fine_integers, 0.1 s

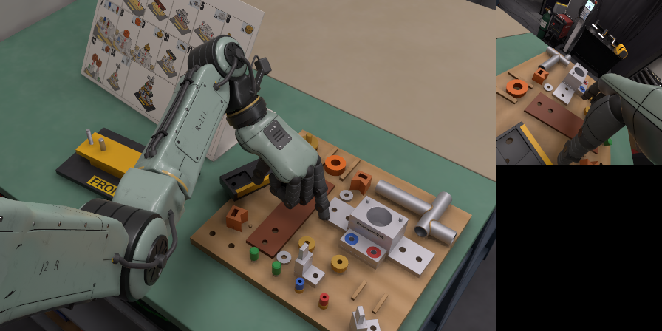R 638 -99 71, -1 -4 -100, -30 -95 4, 82, tips 19 -13 148, 20 125 149, 8 53 90, -14 49 79. Base. Camera 15 -265 819, 64 25 -73, 36 -93 -1
63803,-9910,7070,30671,-4653,-73,8248,1936,-1290,14751,1981,12475,14851,763,5261,9026,-1374,4867,7934,0,0,0

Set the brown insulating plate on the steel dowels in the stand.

63727,-10092,6340,30740,-4594,-46,7425,1938,-625,14854,1982,11856,14957,762,5260,9010,-1373,4867,7945,1,0,-2
